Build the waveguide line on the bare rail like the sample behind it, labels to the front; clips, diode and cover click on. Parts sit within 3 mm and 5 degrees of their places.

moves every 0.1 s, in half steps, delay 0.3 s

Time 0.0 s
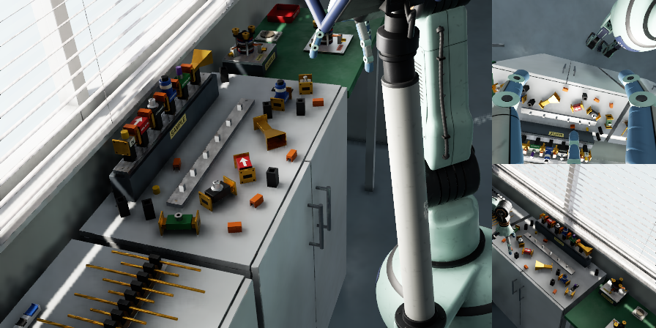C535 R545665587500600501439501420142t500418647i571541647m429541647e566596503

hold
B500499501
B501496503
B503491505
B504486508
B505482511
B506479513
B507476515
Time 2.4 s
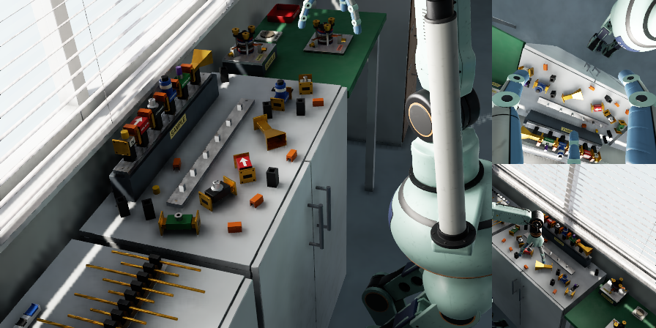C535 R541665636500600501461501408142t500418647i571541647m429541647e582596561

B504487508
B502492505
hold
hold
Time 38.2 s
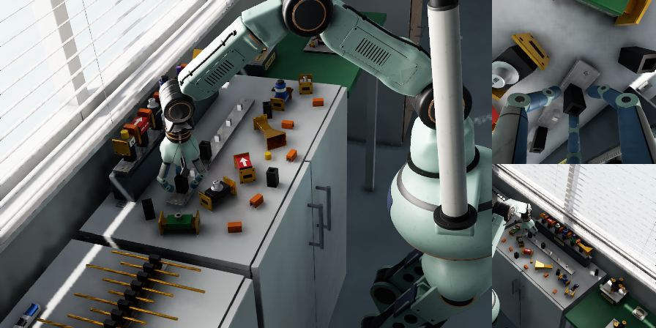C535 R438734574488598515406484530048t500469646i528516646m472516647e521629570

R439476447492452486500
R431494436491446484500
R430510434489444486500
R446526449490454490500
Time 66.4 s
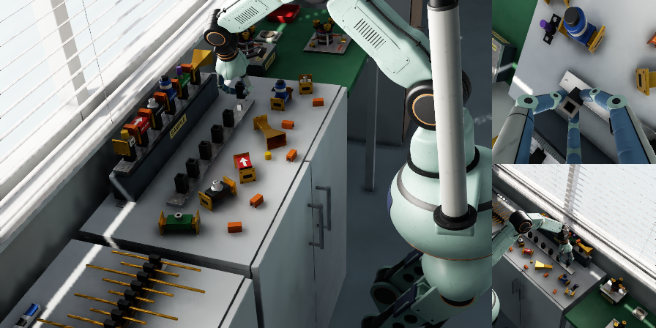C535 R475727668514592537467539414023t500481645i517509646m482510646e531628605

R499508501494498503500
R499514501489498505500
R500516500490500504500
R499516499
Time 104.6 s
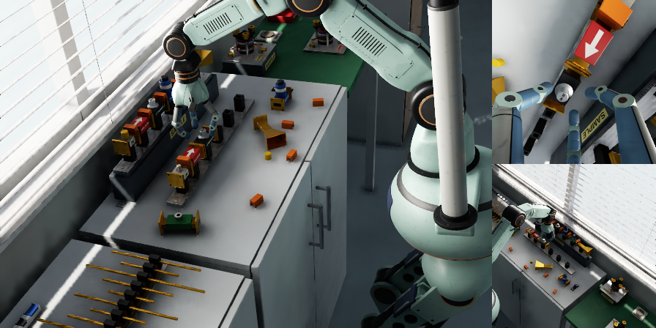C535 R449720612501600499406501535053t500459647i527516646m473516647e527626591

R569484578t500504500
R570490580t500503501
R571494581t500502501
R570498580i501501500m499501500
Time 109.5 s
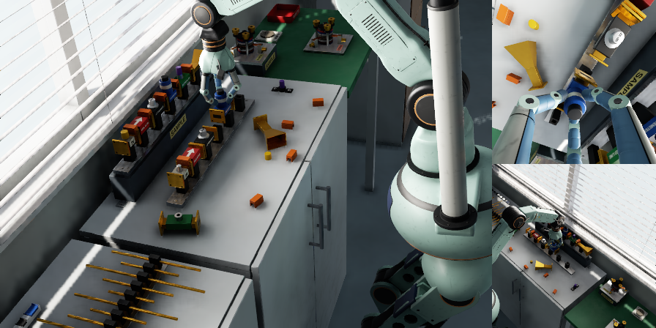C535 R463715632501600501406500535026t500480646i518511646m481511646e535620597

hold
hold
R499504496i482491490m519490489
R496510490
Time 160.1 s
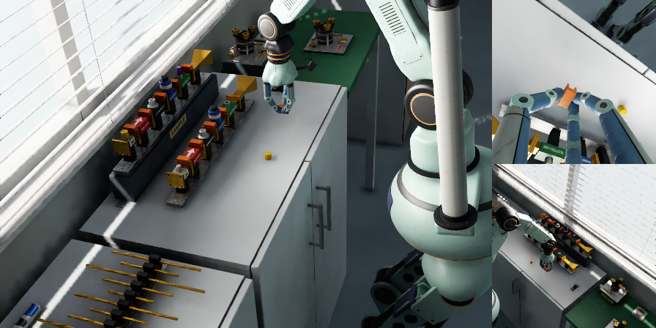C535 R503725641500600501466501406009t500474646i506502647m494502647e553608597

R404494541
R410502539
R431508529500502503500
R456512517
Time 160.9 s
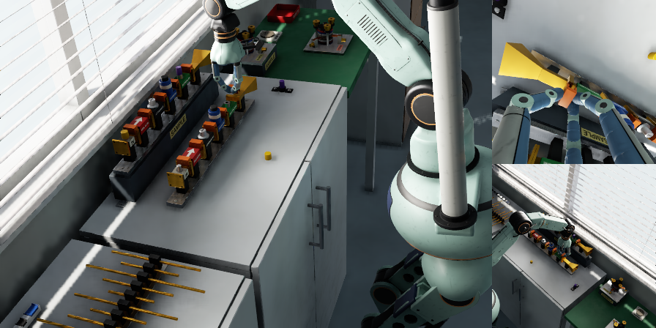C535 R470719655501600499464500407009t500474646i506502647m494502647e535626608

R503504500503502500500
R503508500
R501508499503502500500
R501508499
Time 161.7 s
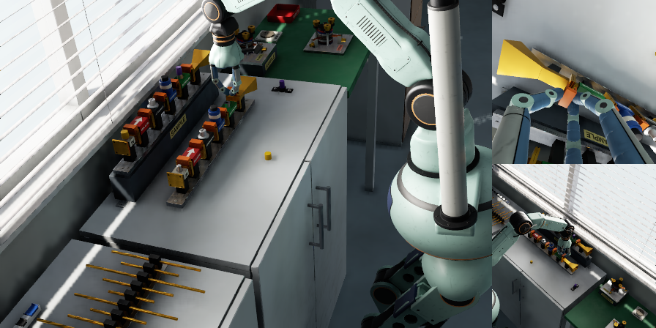C535 R470721655500600502463502407009t500474646i506502647m494502647e535625607

R500510500
hold
hold
Rt500495500i502502500m498502500
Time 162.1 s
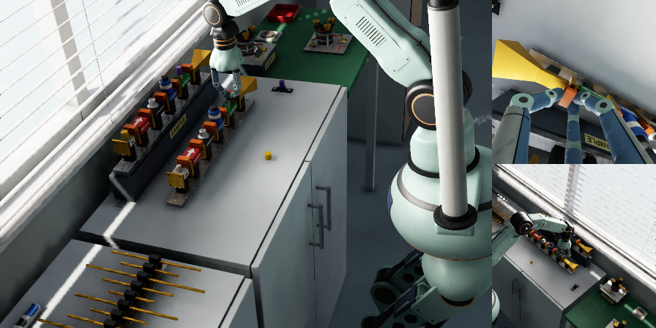C535 R470724655500600502463502407009t500474646i506502647m494502647e534626608

Rt500496499
Rm499502500
Rt500495500i500501500
Rt500495501
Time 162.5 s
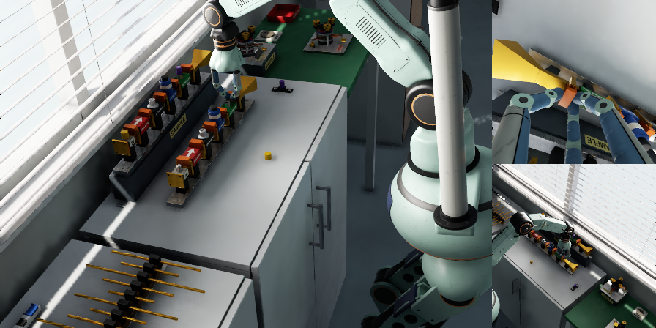C535 R470724655500600502463502407012t500472646i506503647m493503647e534626608

hold
hold
hold
Rt500499500
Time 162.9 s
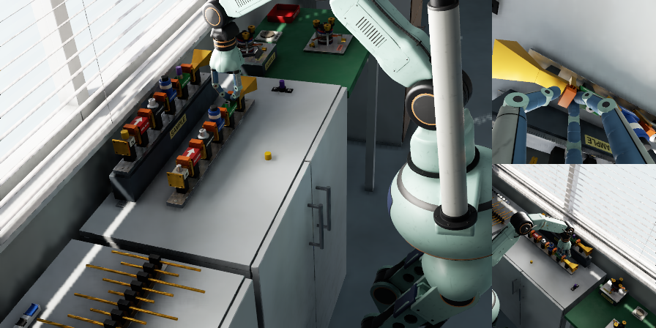C535 R470724655500600502463502407018t500466646i508504647m493504647e534626608

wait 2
R500478500t500506500i518511499m482511499
R499454496
R494446479500506500500
R486450459501516499500
R476460434503532500500
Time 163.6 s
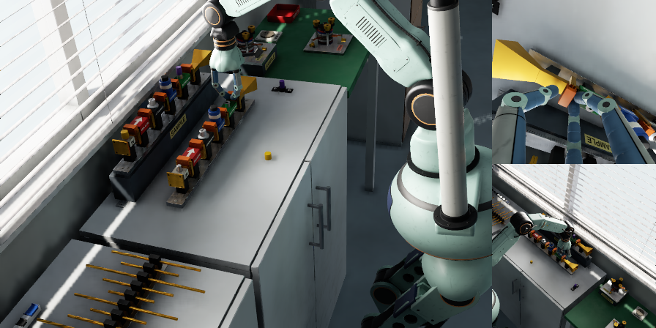C535 R470721655500600502462502407026t500467646i514508647m487508647e535625607

R470470413504546499500
R469482403504552499500
R467488401506556500500
R466492400506558500500
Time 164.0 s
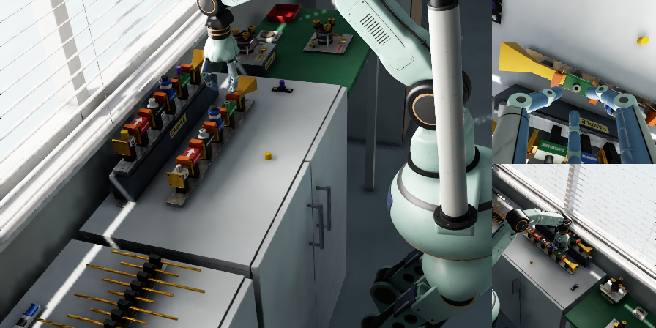C535 R466711644500600503446503416043t500470646i525515646m475515646e536620599

R466496403504558502500
R467500404506558503500
R467502401506558503500
R467502401506558503500
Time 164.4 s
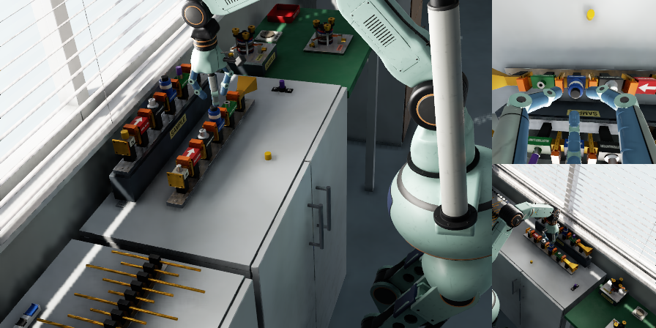C535 R459708622502600508416506446043t500471646i526515646m475515646e534618589

R467504401506558503500
R467510401507558504500
R467514404507556504500
R470522407507550504500
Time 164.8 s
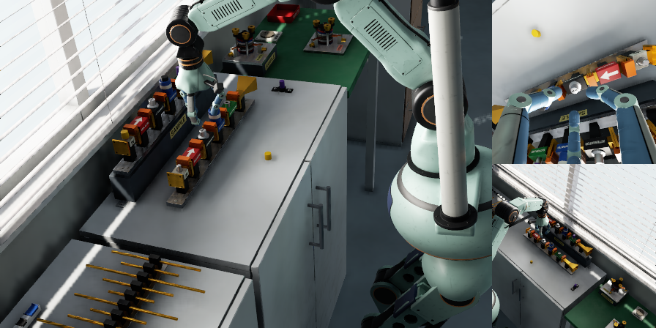C535 R452708600504599511401505488043t500471646i526515646m475515646e530620580

R471530414505542506500
R480538441503526503500
R490538469501512501500
R496526487
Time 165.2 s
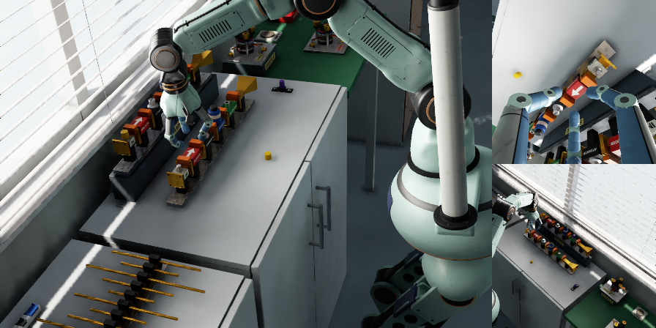C535 R445713579506599515404501527043t500471646i526515646m475515646e523626571

hold
hold
hold
R497510503
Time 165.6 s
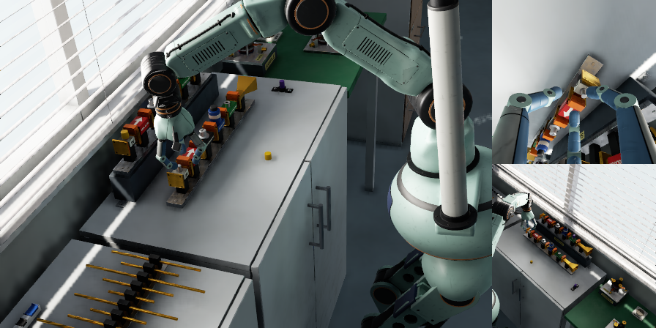C535 R443719573506599516407500536043t500471646i526515646m475515646e521629569

R496520504
R497526503496500498500
R499528501493500498500
R500530500492500500500m500500501
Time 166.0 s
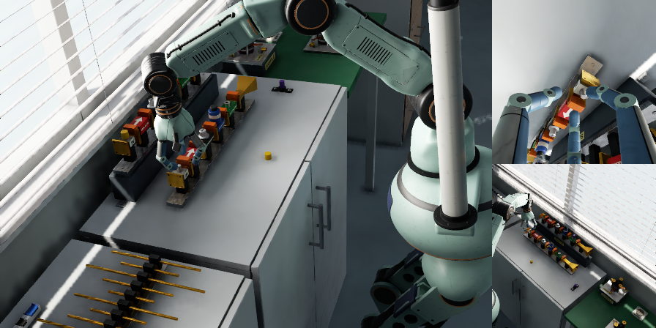C535 R443720573506599515407500536043t500471646i526515646m475515646e520630570

R501536499492500497500i502501501
R500536497493500496500m499501504
R502538496i503501502m499502505
Ri504502502m499503506
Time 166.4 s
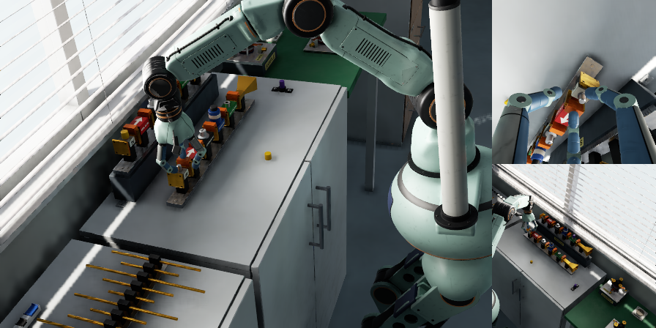C535 R442723574505599512407501536041t500471646i524514645m475514643e519631571

Rm499503507
Ri505503503m498503508
R502534496i506503503m498504508
R502524496497500494500
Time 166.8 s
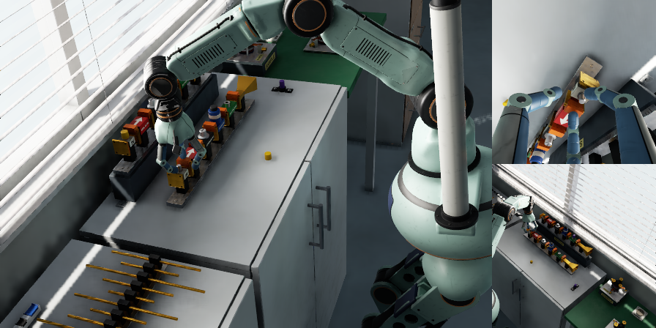C535 R442723574505599512407500536040t500471646i523514645m475513642e519631571

R500512494502500496500i506503502m497505507
R502506496500498497500i506502501m496505506
R503500500499498499500i506502501m496505505
R500490503499500499500
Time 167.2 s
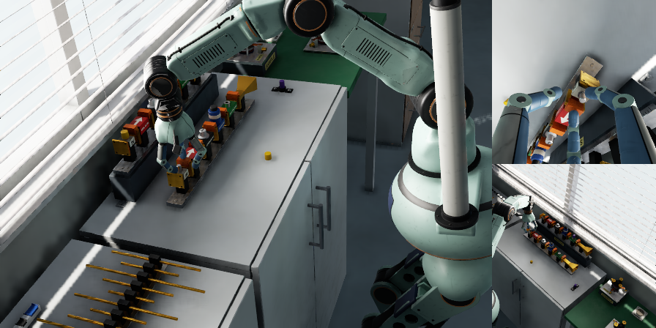C535 R442722574505599514407500536041t500471646i524515647m476514646e519630570

R500480503i501500500m495504502
R500482500i497499499m500499498
R500492500500500500500m502497495
Ri497498499
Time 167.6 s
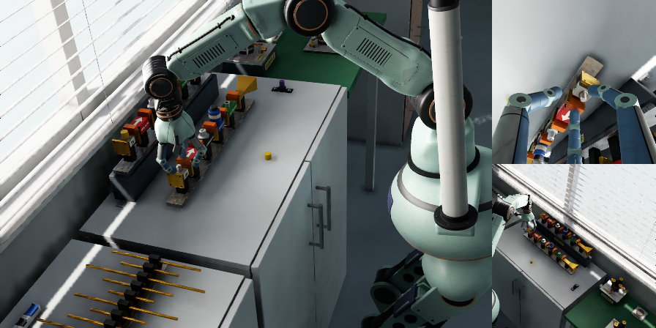C535 R442720574505599515406500535048t500471646i530517648m472518652e520629570

Ri498499499
R501500501t500494500i503502499m495502499
R509496516496500501500t500487501i510506500m488506500
R517490533491500503500m489506500
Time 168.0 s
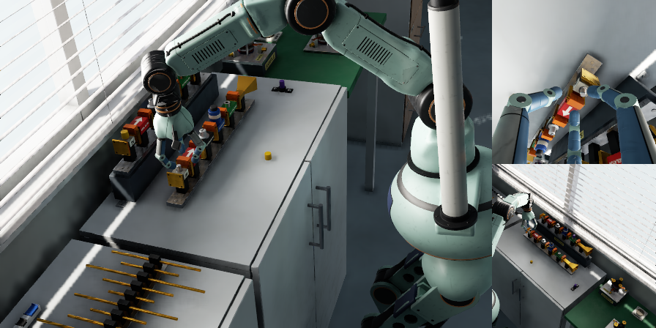C535 R442718574506599515406500535044t500471646i527515647m474515647e521629570

R526490550486500505500t500492500
R528496559481500507500i504502500
R524502552486500505500
R519508537490502504500
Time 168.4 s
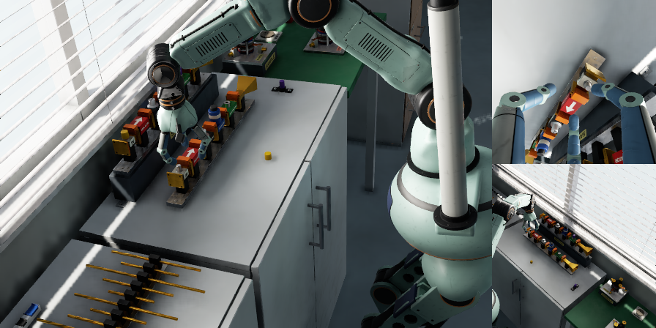C535 R446717580503600509406500535067t500458647i535520647m464521647e525625574

R509516519
R503524506
R500528500496500498500
R500530500492500497500
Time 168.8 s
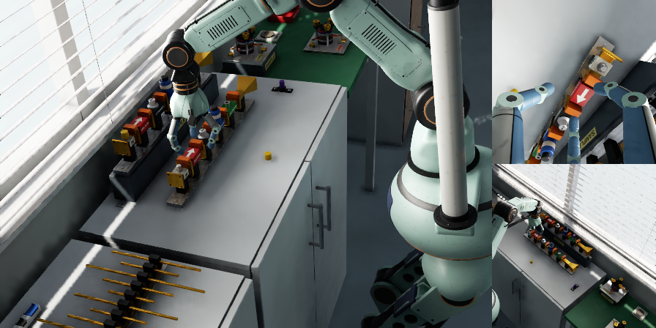C535 R450719589500600500407500536069t500457647i537521647m463521647e528621580

R500532500492500497500
R501538499492500494500
R501542499
R501542499493500493500i499501501m500502504
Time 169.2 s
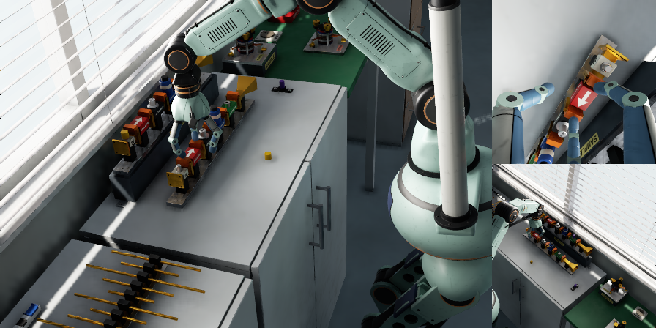C535 R449721589500600497407501536069t500457647i538521646m463520644e527623581

R503542497i498502501
Rm499503505
Ri497503502m499503506
R502538496m499504506
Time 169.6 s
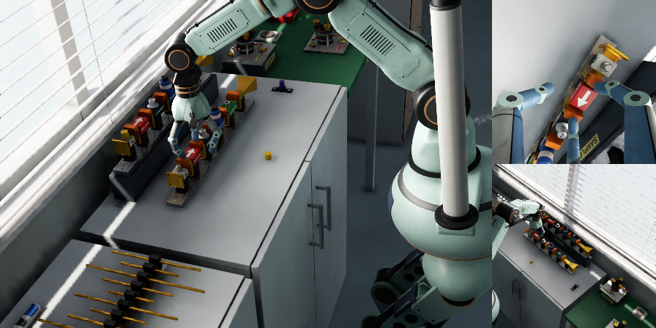C535 R449722589499600496407501536069t500457647i539520645m463520643e527623581

R502526496499498493500i496503502m498504507
R502514496502500496500m498505506
R501508499503500497500i496502501m498505505
R501502501
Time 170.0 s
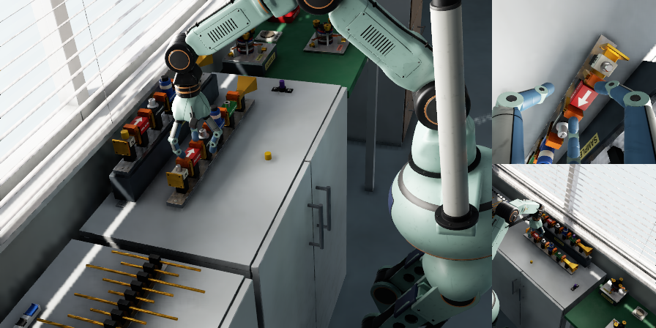C535 R450721589500600498406500535069t500457647i538521646m464520646e527623581

R500490500499500499500m497504502
R499480501i500499500
R500482500i502498499m499499498
Rm501497497
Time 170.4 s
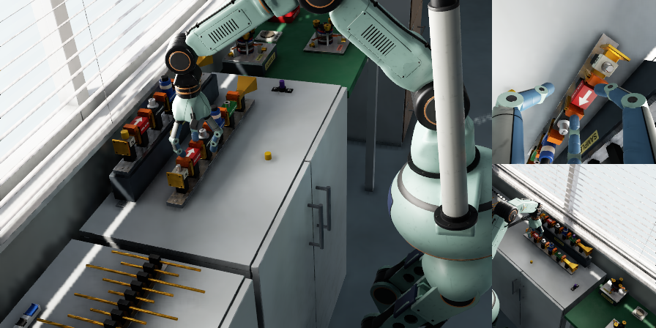C535 R450720589500600501407499536070t500457647i535523647m463524650e528622580

hold
Rm501499498
R503500503t500494500i505503500m496502499
R509496519i505503500m495503499
R516494540
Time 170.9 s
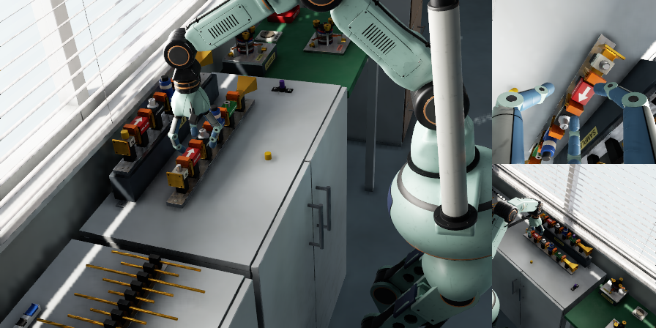C535 R450718589500600500407500536069t500457647i537521646m463522648e529621580

R525496562
R529498572
R527504563i501500500
R520510544
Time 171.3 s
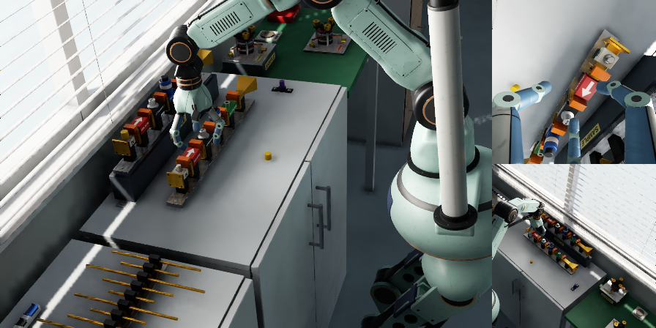C535 R452717595500600500407500535080t500452646i541524646m459524647e531619583

R509518521
R503524506
R500528500497500497500
R500530500493500496500
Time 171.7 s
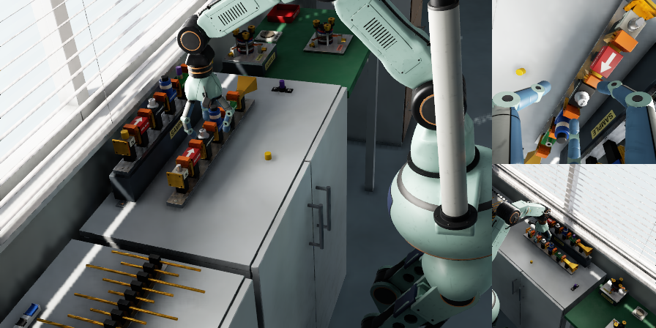C535 R457718607500600500407500535081t500452647i542524646m458524646e533619587

R500532500490500495500
R501540499490500495500i500501501
R501542499492500494500m500501503
R503544497490500493500
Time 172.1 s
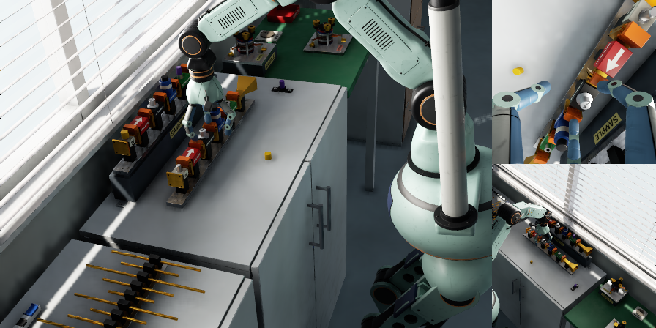C535 R457721607501600498406501535081t500452647i542523646m458524645e531621588

Ri499502502m499502505
R502542496i499503502m499502506
R502542496i498503502
R502540496m498503506
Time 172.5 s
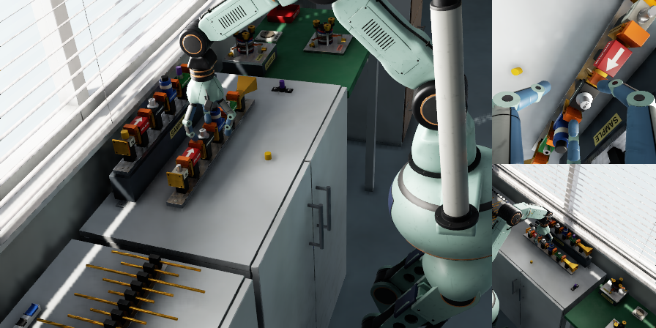C535 R457722608499600496406501535080t500452647i543523645m459523643e531621589

R502528496496500493500m498503506
R502516496502500496500i498504502m497503506
R501510499502500496500m497503505
R501504501499502496500i498503501
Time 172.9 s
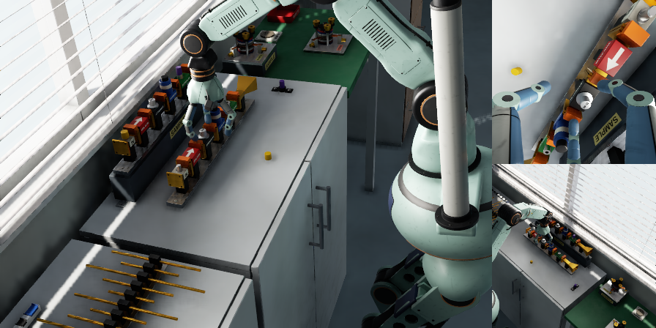C535 R457721608499600497406500535080t500452647i543523646m459523645e531620588

R500492503497502497500m496503502
R499480501499500499500i499500500m495503500
R500482500i501498499m499500498
Rm501498497
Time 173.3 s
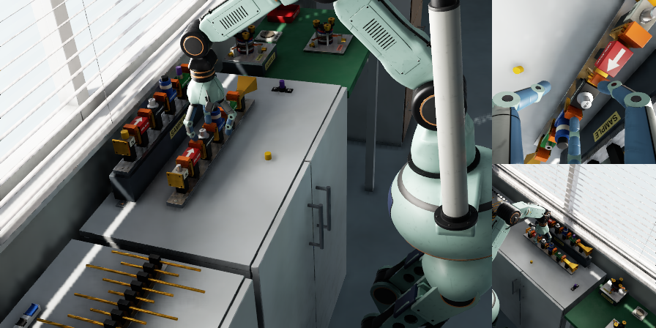C535 R458721608500600501407500536081t500452647i541527648m459525650e533619587

Ri501498499m502498497
hold
R501496501t500505500i496497500m503498499
R505478511m504497499
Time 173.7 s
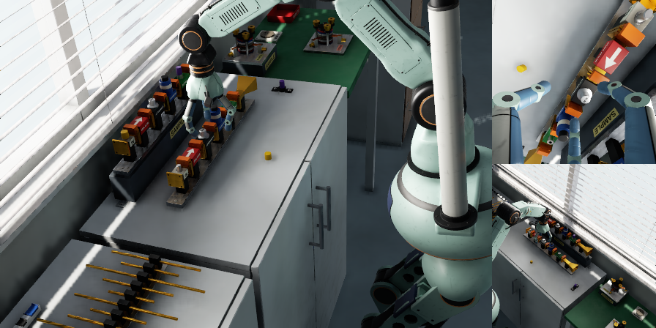C535 R458718608500600501406500535081t500452647i541525647m457525648e533619587

R511460526t500505500
R518456549t500504499i495497499m506496499
R524466566t500513498i484490496m516491497
R522494567t500500501i500499500m501500500
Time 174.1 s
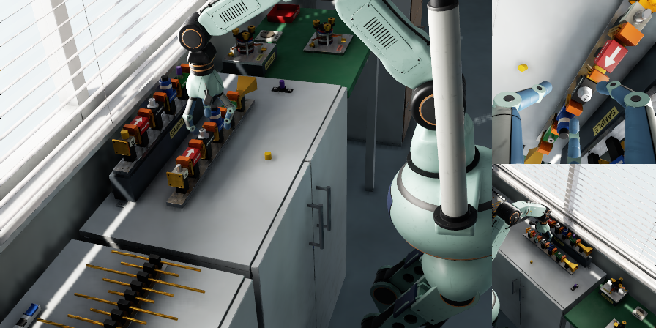C535 R458714610500600501407500535074t500456647i539523647m461523647e535617588

R521524557t500497501
R513544534i508505502
R507550516
R504542504
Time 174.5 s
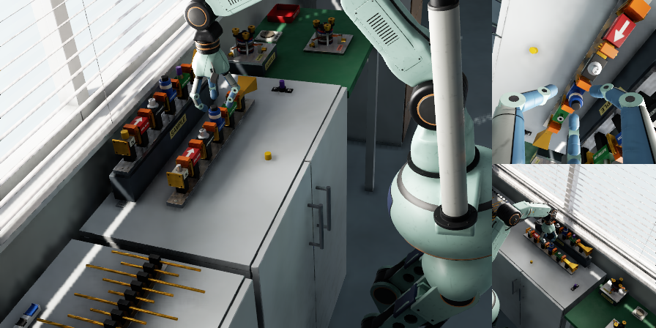C535 R463710623500600500406500535057t500462646i531518646m469518645e537617593

R501532501
R500528500497502500500
R500528500493502498500
R500532500490500495500
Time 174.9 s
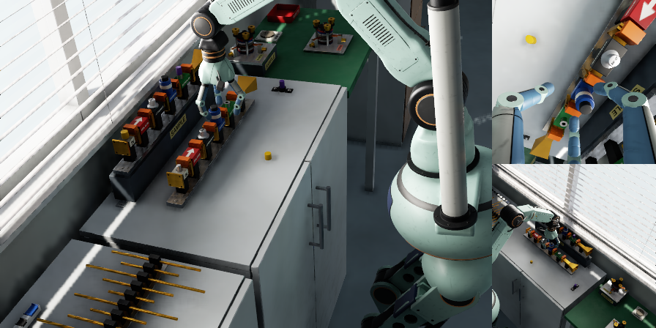C535 R465720626501600501406500535069t500457647i537521647m464521646e535619595

R500538500489500494500m499500502
R501542499
R502542496i499502501m498502505
R503542494493500493500
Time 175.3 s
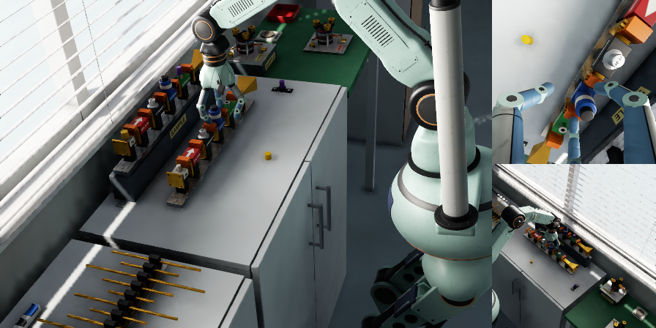C535 R464722627500600497407501536069t500457647i538520646m464520643e534621596

Ri498503502m497503506
Ri498503502
R502538496m496504507
R502526496497500494500i497504503
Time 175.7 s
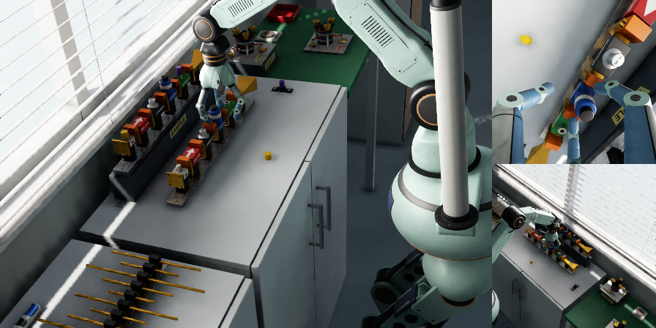C535 R464722627499600497407501536069t500457647i538520645m464520643e534621596

R502514496502500496500m496505507
R503508497502500496500m495505506
R501504501500500497500
R500492503m494504502
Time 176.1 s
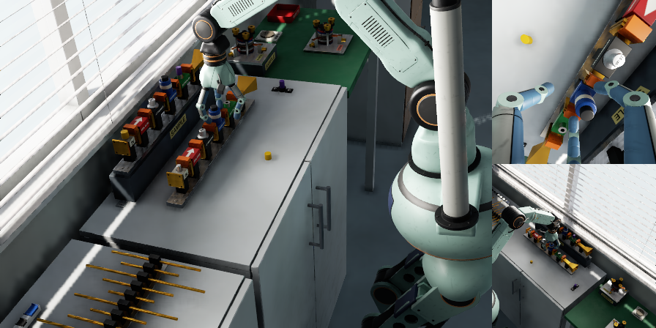C535 R464721627499600499407500536069t500457647i538521647m464520647e535620595

R500482503i500500499m493504500
R500482500499500499500i501498499m498501498
Rm502498496
Ri501498499m503497497
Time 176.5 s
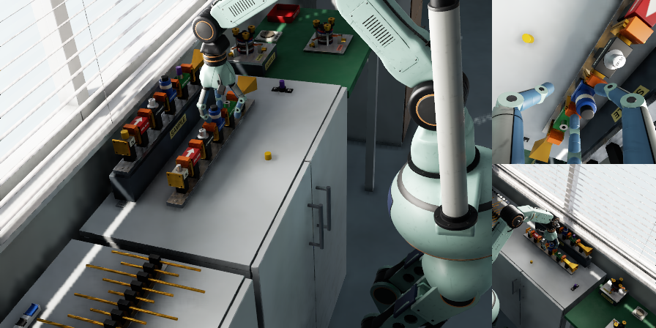C535 R465719627500600501407500536072t500457647i536524648m461524651e536619594

hold
R500498503t500495500i505502499m496502499
R507480513t500492500i508504500m494503499
R512460527i507504500m494503499
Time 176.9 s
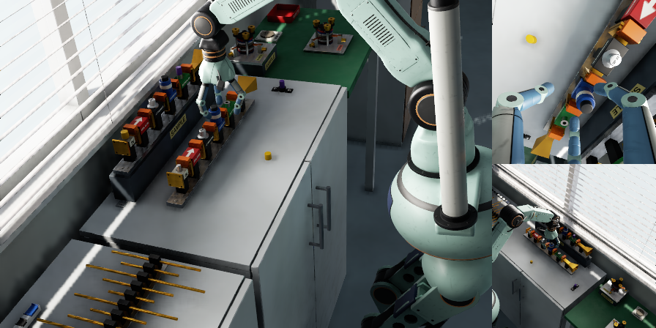C535 R465718627501600501407500536070t500457647i536522647m462522648e536618594

R521456549
R529464566
R529494566
R525524556
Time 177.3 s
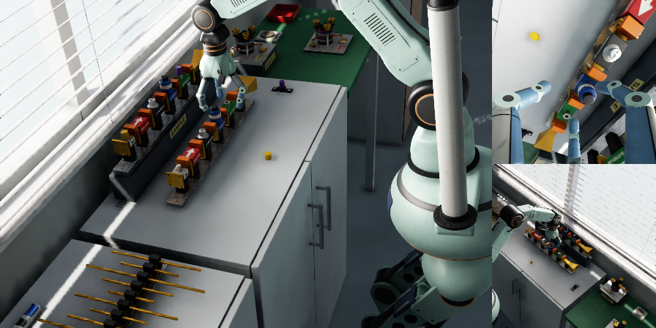C535 R467712631500600501407500536084t500450647i543525647m457525647e539617596

R516544534500500500500
R508550517
R503542506
R500532500
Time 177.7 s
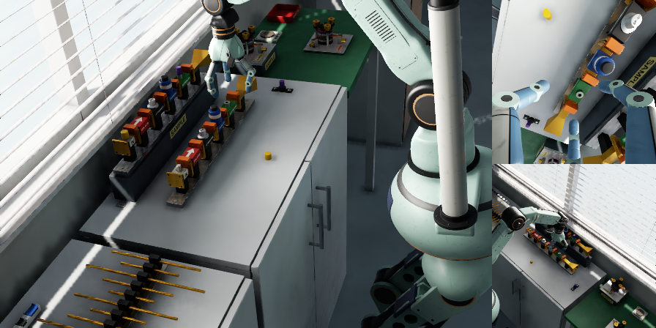C535 R473712644501600500407500536085t500449647i544525647m456525646e539618601

R500528500496500498500
R500528500492500497500
R500532500490500495500
R501540499490500495500m500501502
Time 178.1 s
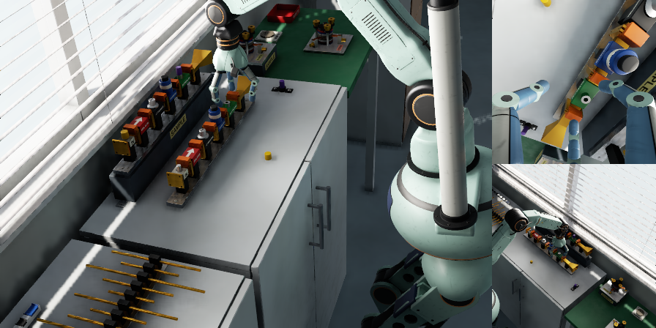C535 R473721645501600500407501536085t500449647i544525647m456525646e537621603

R501542499490500493500
R501542499490500493500m500502504
R502542496m499502505
R502542496i498502502
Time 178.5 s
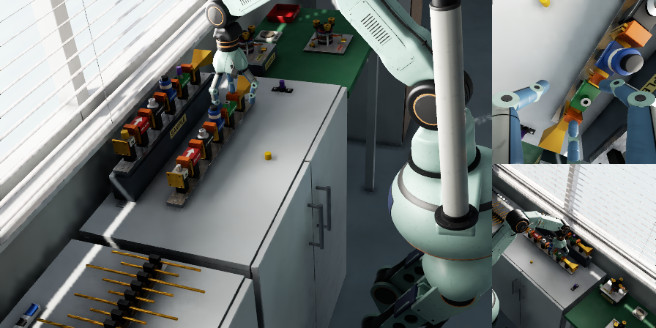C535 R473722646500600497407501536085t500449647i545525646m456524643e536622604

Rm498503506
R502540496492500491500i497502502m498504506
R502528496496500493500i497502502
R502516496499500496500
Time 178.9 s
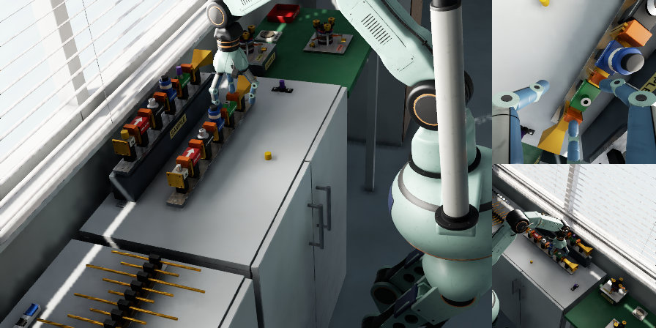C535 R473722646500600497406501535085t500449647i546525646m457524644e537622604

R501510499500500497500m497504504
R501502501i498501501
R500490503497500497500
R500480503499500499500i499500500m497504500
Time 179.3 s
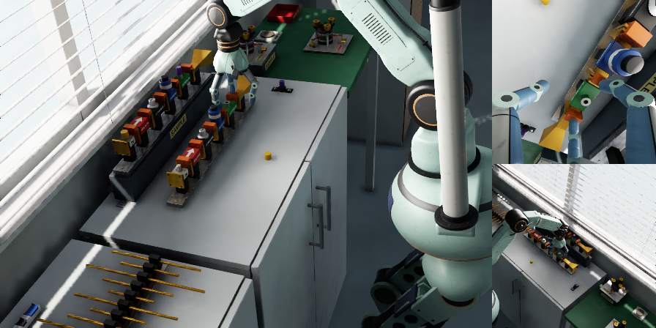C535 R473721645499600501406499535085t500449647i544526647m456525648e538620602

R501482501i501499499m500500498
R501492499m501498497
Rm501497497
hold
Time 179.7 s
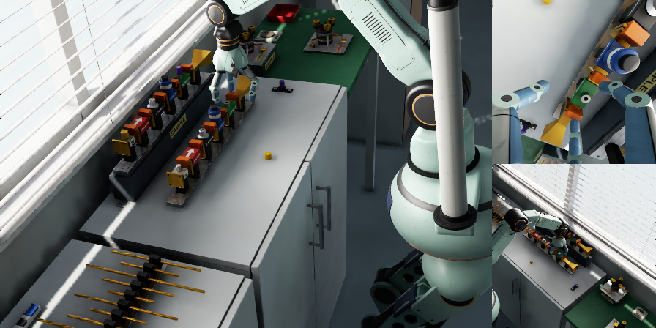C535 R473718646500600501406500535087t500449647i542527648m454528650e539619602

R500500503t500506500i495497500m502498499
R508490514t500512500i490494500m510494500
R519480529t500512500i490494500m510494500
R531474545t500512500i490494500m510494500
